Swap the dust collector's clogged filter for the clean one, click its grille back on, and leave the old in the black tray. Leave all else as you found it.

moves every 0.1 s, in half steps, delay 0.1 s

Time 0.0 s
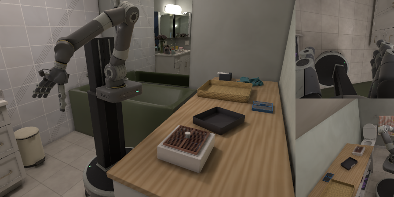C519 R373576478464592485417476550153t500408676i530590678m500590678r470590678e473471537

hold
Ri500503499r500503499
Ri500513494r500513494
Ri500520490r500520490
Ri500528483r500528483
Ri500522485r500522485
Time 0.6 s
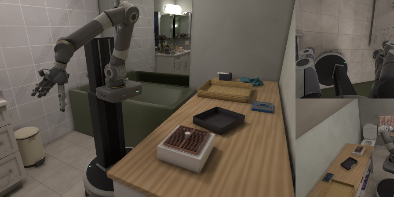C519 R373576478464592485417476550153t500408676i530606671m500590678r470606671e473471537

Ri500512491r500512491
Ri500506495r500506495
hold
Rt500501500m500499500
R510500498500498500500t500509500m500491500
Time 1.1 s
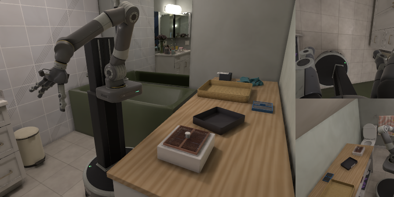C519 R373576478464592485417476550153t500407676i530623658m500590678r470623658e473472537

R527502493499494498500t500512500m500488500
R548502486497488497500t500511499m500489499
R563502480497482497500t500509499m500490499
R579504476497478497500t500507500m500489500
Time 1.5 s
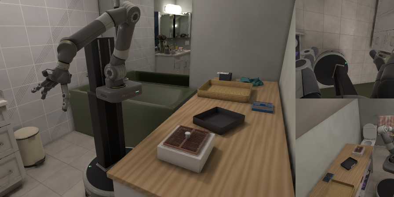C519 R380576475466592481413477544134t500420676i530623658m500577678r470623658e477471543

R591504473496476495500t500507500m500488500
R595504474496474495500t500507500m500488500
R594504472496474495500t500507500m500488500
R594506472495474493500t500508500m500488500e501494545
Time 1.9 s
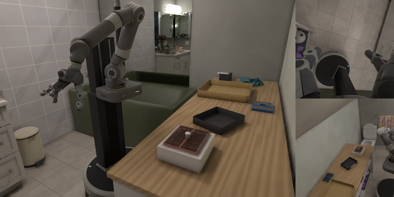C519 R398577470472592474407480530114t500427676i530623658m500564678r470623658e481471551

R594506472495474493500t500508499m500488500e496492543
R594504472496474495500t500509500m500488498e496494536
R596504471495474493500t500509500m500488492
R596504471495474493500t500510500m500488487
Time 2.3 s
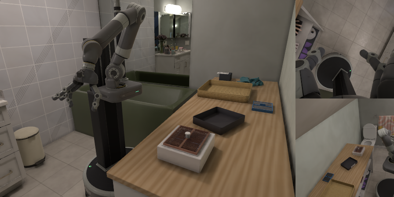C519 R419578463481592466402484511091t500436676i530623658m500550678r470623658e483470560

R594504470495474493500t500510500m500488485
R594506470495474493500t500510500m500489490
R594506470495474493500t500509498m500491495
R594504470493474494500t500511490m500498498
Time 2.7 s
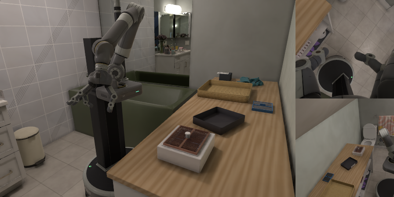C519 R443580456493591460401488490061t500447676i530623658m500532661r470623658e480469564

R596504471494474496500t500512486m500497499e469488498
R596504471496474495500t500512484e467488488
R594504470495474493500t500511489m500498500e470490480
R593504468495474493500t500508495e477494475
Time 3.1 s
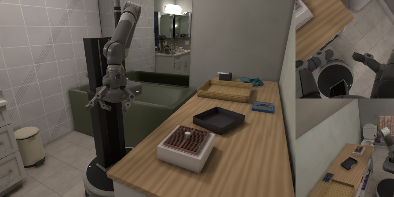C519 R465581449504590456405490471042t500463661i530623658m500528660r470623658e475467562

R594502470493474494500t500500504i500501499m500496499r500501499e484496472
R594502470493474494500t500501504i500498502m500488495r500498502e494500470
R594504470495474493500t500499500i500501499m500500501r500501499e503506466
R594504470495474493500t500501497i500502498r500502498e510510466
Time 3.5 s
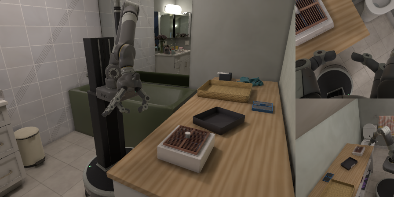C519 R484581443514588455411491455034t500466661i530623659m500524658r470623659e475467557

R594504470495474493500t500503497
R594504470495474493500t500503499i500503497r500503497
R593504468493474494500m500501500
R593504468493476494500
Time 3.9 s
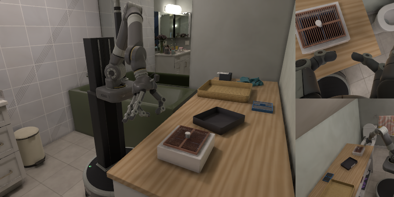C519 R505583436527586456422493438035t500469658i530622659m500527661r470622659e479470549

R594506470496478495500
R594512470496478495500i500504496r500504496
R593520468495476493500
R577528472495474493500e525532451
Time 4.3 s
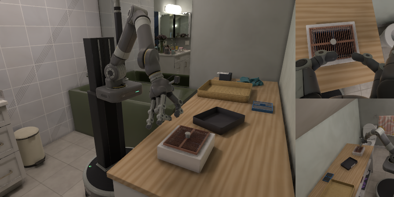C519 R527584429536584459434492425034t500470658i530622659m500527660r470622659e487476541

R552534479495474493500e515528453
R530530488495478493500
R510524494496486495500
R501514497497492497500
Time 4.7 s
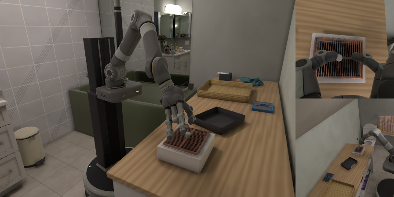C519 R541592424547581465450492414034t500470658i530622659m500527660r470622659e490483530

R499506498
hold
hold
hold
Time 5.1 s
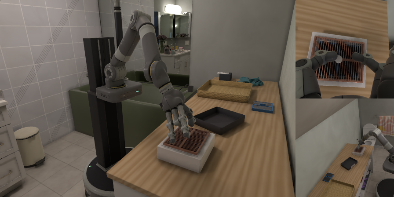C519 R541593424549580465452491413034t500470658i530622659m500527660r470622659e490483529

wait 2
R499514509
R499530518
R497542519
R496544512
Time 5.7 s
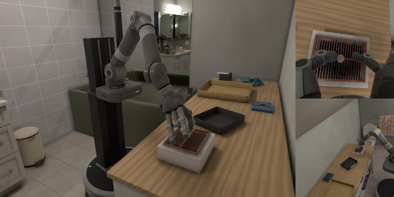C519 R541596426549580465452491413034t500470658i530622659m500527660r470622659e490483529

R499538507
R501526502
R501514502
R498504501
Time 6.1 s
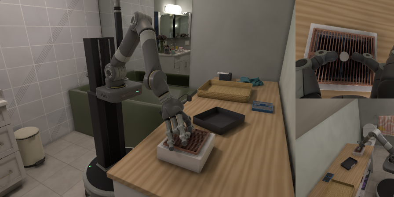C519 R541604428549580465452491413034t500470658i530622659m500527660r470622659e491485526

hold
Rt500504500i500503498m500495499r500502498
hold
Rt500504500m500495500
Rt500504500m500495500r500503497
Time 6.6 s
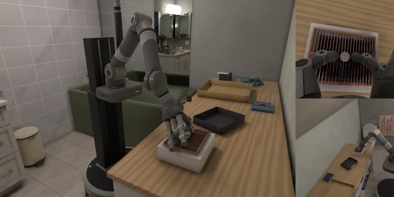C519 R541604428549580465452492413028t500473658i530624658m500523660r470621660e491485526

Rm500495500
R499502498500500500500t500503500m500500499
R499502498t500504500m500501500
Rt500504500
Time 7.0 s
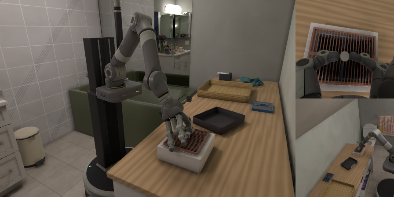C519 R540604428549580465452492413022t500475658i530625657m500521660r470620661e491485526

Rt500504500
Rt500504498i500497503m500491496r500503498
Rt500509494i500493506m500481490r500499501
Rt500514492i500493506m500475485r500495504
Ri500492506m500477486r500492506
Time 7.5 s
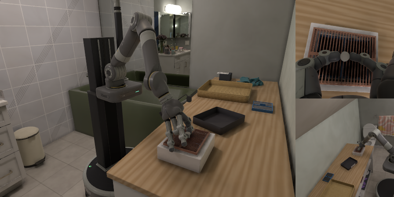C519 R541605428549580465452492413018t500478657i530620661m500519659r470621660e491486526

Rt500515493i500492506m500476487r500492506
Ri500492506r500492506
Ri500492505r500492505
Ri500492505m500476486r500493505
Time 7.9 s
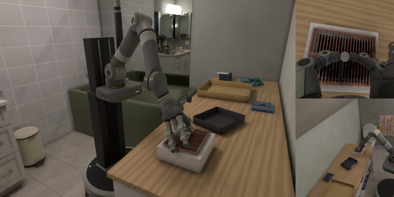C519 R541605428549580466452492413016t500479657i530612667m500518659r470612667e491486526

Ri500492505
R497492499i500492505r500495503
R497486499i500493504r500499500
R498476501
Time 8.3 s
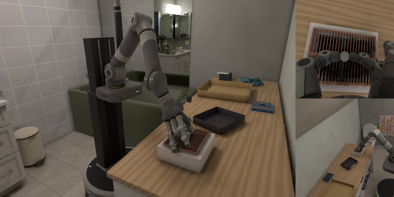C519 R540604428549580465452492413016t500479657i530603673m500518660r470607671e491485526

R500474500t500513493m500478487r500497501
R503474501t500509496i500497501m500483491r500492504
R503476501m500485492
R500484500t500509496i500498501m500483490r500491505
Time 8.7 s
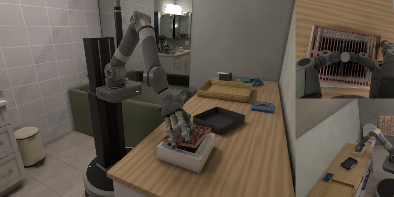C519 R540599428549580465452492413014t500480656i530598675m500517659r470605671e490483528

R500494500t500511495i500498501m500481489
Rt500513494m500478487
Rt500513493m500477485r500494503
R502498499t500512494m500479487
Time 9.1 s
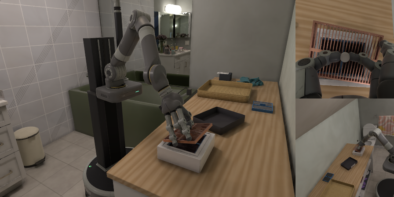C519 R540597428549580465452492413014t500480656i530596676m500517660r470602673e489483529

R511492489500502500500t500509496m500484490
R524486475500504500500t500506498m500488493
R541488459500504500500t500505499m500491495
R557494444500504500500t500504499m500493496
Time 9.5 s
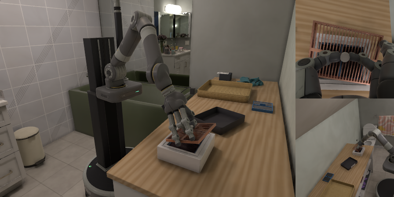C519 R544595424548580464450492414015t500479656i530596676m500517660r470602673e491484529

R568498433499504498500t500503499m500494496
R574498428497504499500t500502500m500495497
R575498426497506499500
R575500426499506498500t500502500i500499500m500496497e545582462
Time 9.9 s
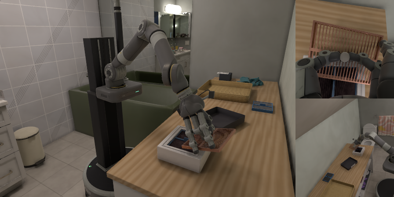C519 R559595409547580463448492415016t500479657i530596676m500517660r470601673e501496522

R573510426497508497500e541590457
R569526430497508497500t500502500e532598452
R555554445
R540578460i500501499m500496498
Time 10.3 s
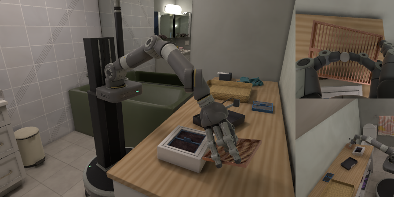C519 R576602392545580461444492418016t500478657i530595676m500518660r470601673e511522509

R519582477t500501500i500502499r500496502
R507574491
R501556497i500502499r500497501
R498540501i500502499m500497498
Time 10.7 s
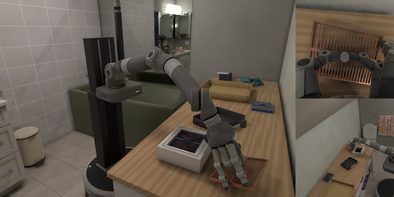C519 R579618389546579460443492418017t500478657i530597675m500518660r470601673e511534504

R498524501m500496497r500498501
R498518501m500496497r500499501
R500512500t500501500i500499500m500498499r500499501
Rt500499500m500500499r500499500
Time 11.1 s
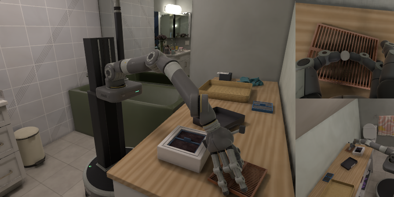C519 R579621389546579459443491418019t500478657i530598674m500520661r470602673e511535504

Rt500497500m500501500
Rt500496500m500502499
Rt500495500m500504499
Rt500493501i500512494m500508499r500510495
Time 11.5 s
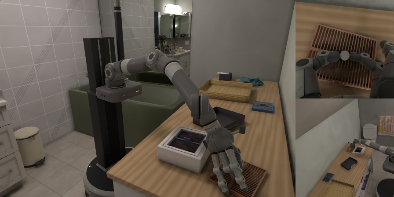C519 R579621389545579459443490418025t500475657i530597675m500522661r470602672e512535504

Rt500496501i500515491m500506500r500511494
R497506499t500497501i500520488m500503500r500517489
Rt500497502i500517489r500515489
Ri500512491r500510492
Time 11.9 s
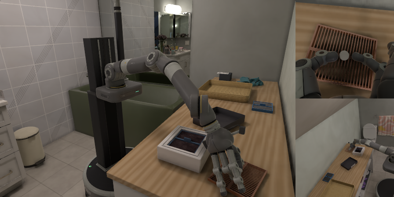C519 R579621389546579460443491418033t500472657i530618663m500528661r470620661e511535503

R498502501t500497502i500506495r500504496
R498500501i500503497r500502498
Rr500502498
Ri500501499r500504496
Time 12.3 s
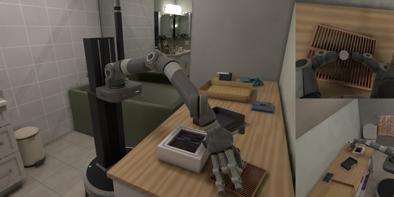C519 R578621389546579460443492418034t500470658i530624657m500528661r470622660e511535503

Rt500498501
hold
R500498500r500503497
R500484500t500498501
R500464500501500502500t500503500m500495499
R492444508506500508500t500508500m500493500
R482436520511500517500t500503499i500498502m500496499r500503498
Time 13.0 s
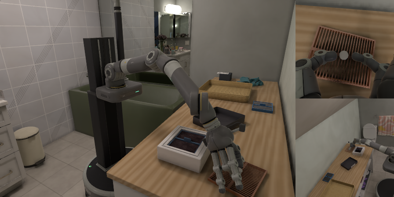C519 R578617389546579460443492418035t500469659i530624657m500527660r470621660e511533504

R462440539514502522500t500502500i500501500m500497500r500504496
R443452556514502522500t500503500m500495500
R434462566512500519500t500503500e513438553
R429474568514500518500t500504499m500496500
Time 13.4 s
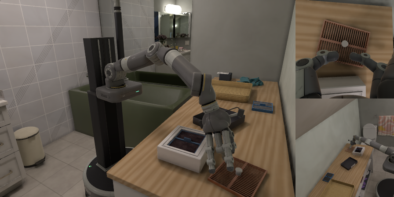C519 R568604399533589468444491418022t500475659i530625657m500520660r470624657e513520514

R430482570513500516500t500505499
R428486571511500515500i500501499
R428488571511500517500t500500499m500498499
R431494570512500519500t500501499i500498501m500495498r500496504
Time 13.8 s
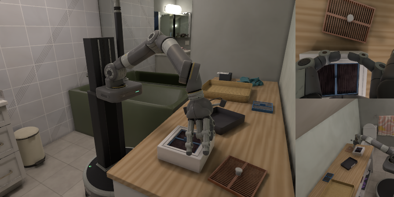C519 R555601413524593474444491417016t500479658i530624658m500517660r470625657e513509523

R438502560513500521500t500499500i500501499m500499500r500500501
R451510549515500520500t500502499i500500499m500497499r500497503
R471516529514500518500t500502500i500503497m500503501r500501499
R488516514510500513500i500505496
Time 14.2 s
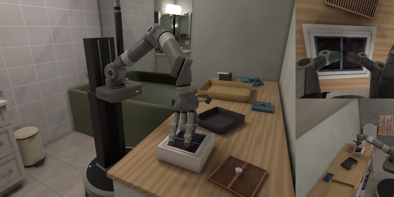C519 R541601426512598482445492417013t500479657i530620661m500515659r470623658e512502530

R495510504506500508500t500501501i500505496r500504497
hold
Ri500504497r500502498
hold
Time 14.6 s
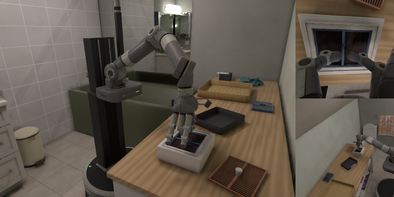C519 R539603428506599487446492416013t500480658i530623658m500517660r470624657e514505529

R501502502
R500514500
R500528500
R500530500
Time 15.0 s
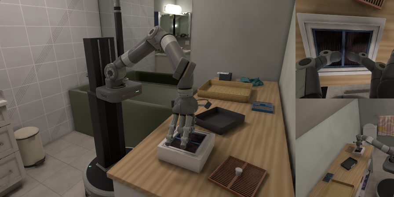C519 R539606428506599487446492416014t500481658i530624658m500517660r470625657e514506529

R500524500
R500516500
R500512500
hold
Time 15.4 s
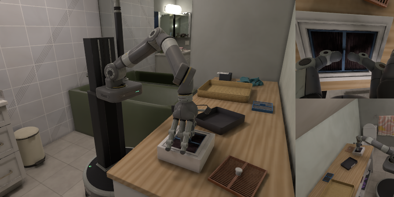C519 R539610428506599487446492416013t500481658i530624658m500517660r470625657e515507528

hold
Rt500504500m500496500
hold
Rt500504500m500495500
Rt500504500m500495500
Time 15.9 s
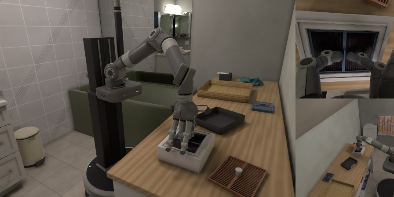C519 R539610428506599487446492416007t500484657i530624658m500514660r470625657e515507528

Rt500503501m500495500
Rt500503501m500495500
Rt500499500m500499499
Rt500500499i500498502m500497498r500495504
Ri500495504r500493506
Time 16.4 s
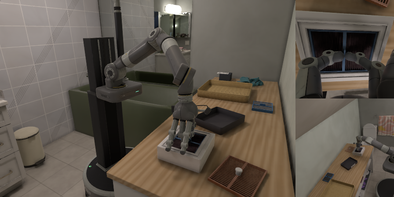C519 R539610428506599487446492416001t500486658i530624658m500510661r470625657e515507528

Rt500502499i500494505m500496498r500493506
Rt500502500i500495504r500492506
Ri500494504r500493505
Ri500495504r500494504
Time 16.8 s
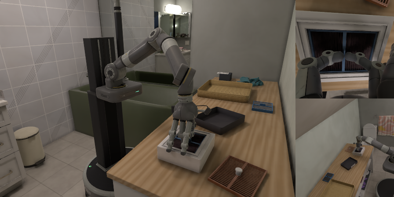C519 R539610428506599487446492416000t500486657i530618663m500510660r470615665e515507528

Ri500495504r500494504
R500496500i500495503
R500492500i500499501
R500482500e500496506
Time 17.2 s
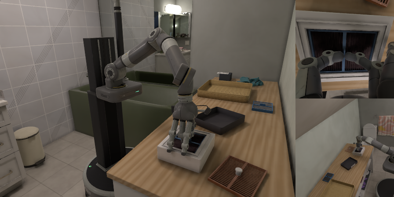C519 R539610428506599487446492416000t500486658i530610668m500510660r470612667e515507528

R500470500i500499500e499492507
R503462501i500502498e495486509
R506456504500502500500e494484511
R520458522500508500500t500502499i500498501e500484526
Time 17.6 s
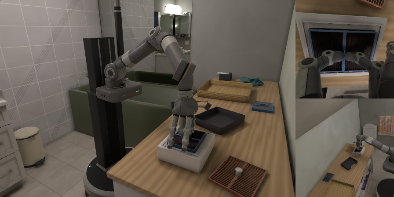C519 R540603428506599487446492417000t500486658i530612667m500510660r470609669e514504530

R535462542500510500500e509486542
R548472558500510500500
R555486566500508500500
R559496569501508502500
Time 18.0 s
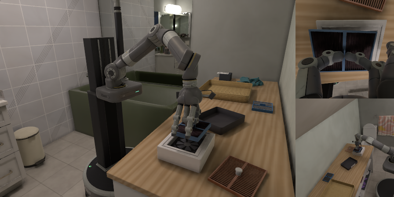C519 R547596437505599486440492420000t500486658i530610668m500510660r470609669e516502538

R559498569501506502500
R559500569500506500500
R559502569502508499500
R559504569502508499500
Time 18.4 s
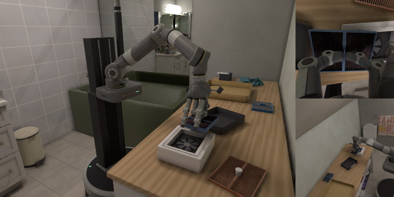C519 R560595452504599485436491424000t500486658i530609669m500510660r470609669e519502550

R559504569500508500500e519516551
R557502569500508500500
R559502569500508500500
R559504569501508502500
